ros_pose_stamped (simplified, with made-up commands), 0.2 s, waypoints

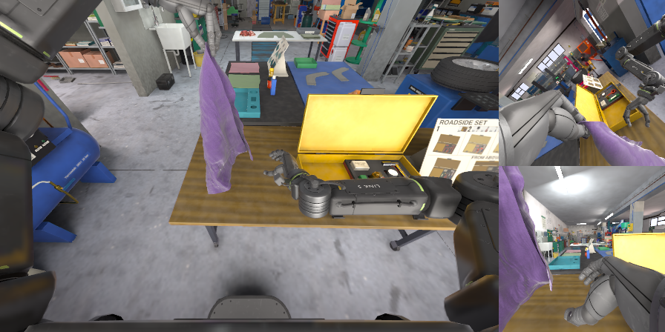R 505 -67 1023, 49 60 -63, 87 -37 33, 50, tips 13 8 104, 18 71 105, 3 70 105, -11 71 102, -23 73 92. L 562 82 1321, 4 -25 -97, -15 95 -26, 0, tips 9 -33 106, 15 -42 105, 2 -40 106, -10 -38 102, -23 -40 92. Base. Head 0 48. Camera 134 0 1421, 67 0 -74, 0 -100 0
right_pose: {position: {x: 0.5053, y: -0.0672, z: 1.0226}, orientation: {x: -0.712, y: -0.555, z: -0.419, w: 0.098}}
right_gripper: {position: 0.0499}
right_thumb: {thumb_x: 0.0128, thumb_y: 0.0082, thumb_z: 0.1043}
right_index: {index_x: 0.0177, index_y: 0.0709, index_z: 0.1052}
right_middle: {middle_x: 0.0032, middle_y: 0.0704, middle_z: 0.1052}
right_ring: {ring_x: -0.0106, ring_y: 0.0712, ring_z: 0.1020}
right_little: {little_x: -0.0233, little_y: 0.0727, little_z: 0.0920}
left_pose: {position: {x: 0.5624, y: 0.0822, z: 1.3213}, orientation: {x: -0.077, y: 0.989, z: -0.129, w: 0.009}}
left_gripper: {position: 0.0000}
left_thumb: {thumb_x: 0.0094, thumb_y: -0.0332, thumb_z: 0.1055}
left_index: {index_x: 0.0147, index_y: -0.0416, index_z: 0.1051}
left_middle: {middle_x: 0.0020, middle_y: -0.0404, middle_z: 0.1058}
left_ring: {ring_x: -0.0104, ring_y: -0.0383, ring_z: 0.1020}
left_little: {little_x: -0.0230, little_y: -0.0397, little_z: 0.0915}
base: {forward: 0.0000, left: 0.0000, turn_left: 0.000}
head: {pan: -0.001, tilt: 0.830}

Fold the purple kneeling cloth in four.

right_pose: {position: {x: 0.5184, y: -0.0466, z: 1.0264}, orientation: {x: -0.727, y: -0.437, z: -0.511, w: 0.136}}
right_gripper: {position: 0.0501}
right_thumb: {thumb_x: 0.0129, thumb_y: 0.0071, thumb_z: 0.1044}
right_index: {index_x: 0.0175, index_y: 0.0713, index_z: 0.1051}
right_middle: {middle_x: 0.0035, middle_y: 0.0705, middle_z: 0.1051}
right_ring: {ring_x: -0.0104, ring_y: 0.0708, ring_z: 0.1023}
right_little: {little_x: -0.0229, little_y: 0.0728, little_z: 0.0916}
left_pose: {position: {x: 0.5624, y: 0.0821, z: 1.3215}, orientation: {x: -0.077, y: 0.989, z: -0.129, w: 0.009}}
left_thumb: {thumb_x: 0.0152, thumb_y: -0.0561, thumb_z: 0.0958}
left_index: {index_x: 0.0168, index_y: -0.0292, index_z: 0.0996}
left_middle: {middle_x: 0.0038, middle_y: -0.0333, middle_z: 0.1021}
left_ring: {ring_x: -0.0104, ring_y: -0.0388, ring_z: 0.1019}
left_little: {little_x: -0.0227, little_y: -0.0400, little_z: 0.0913}
